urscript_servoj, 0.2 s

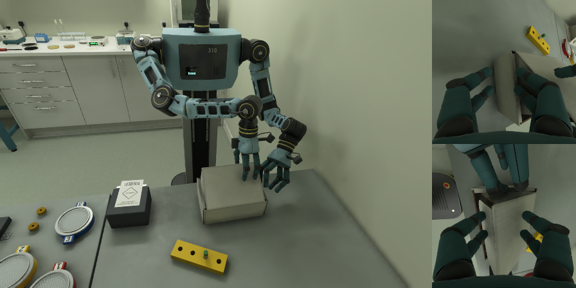R joints 62 -14 -59 59 36 -97 55, 519 106 946, 21 1 -98, 98 6 21, 57, tips 19 -36 131, 19 37 131, -19 37 131, -19 -37 131. L joints 8 16 0 104 44 -73 102, 544 191 890, 54 -48 -69, -6 -84 54, 36, tips 18 26 131, 19 -26 131, -19 -26 131, -19 26 131. Torso joints 730. Base. Camera 1041 -94 1469, -78 14 -60, 15 99 4
servoj([1.0816, -0.2472, -1.0360, 1.0294, 0.6295, -1.6912, 0.9542]) # right
rq_move(124) # right
set_thumb([0.019, -0.036, 0.131]) # right
set_index([0.019, 0.037, 0.131]) # right
set_middle([-0.019, 0.037, 0.131]) # right
set_ring([-0.019, -0.037, 0.131]) # right
servoj([0.1315, 0.2792, -0.0071, 1.8134, 0.7708, -1.2778, 1.7781]) # left
rq_move(173) # left
set_thumb([0.018, 0.026, 0.131]) # left
set_index([0.019, -0.026, 0.131]) # left
set_middle([-0.019, -0.026, 0.131]) # left
set_ring([-0.019, 0.026, 0.131]) # left
set_torso([0.730])
set_base([0.000, 0.000, 0.0000])

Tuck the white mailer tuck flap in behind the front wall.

servoj([1.0628, -0.2466, -1.0480, 1.0244, 0.6180, -1.6695, 0.9598]) # right
rq_move(129) # right
set_thumb([0.019, -0.034, 0.130]) # right
set_ring([-0.019, -0.034, 0.131]) # right
servoj([0.1309, 0.2793, -0.0183, 1.8003, 0.7519, -1.2683, 1.7711]) # left
set_index([0.019, -0.026, 0.132]) # left
set_ring([-0.019, 0.009, 0.128]) # left
set_base([0.000, 0.000, -0.0001])
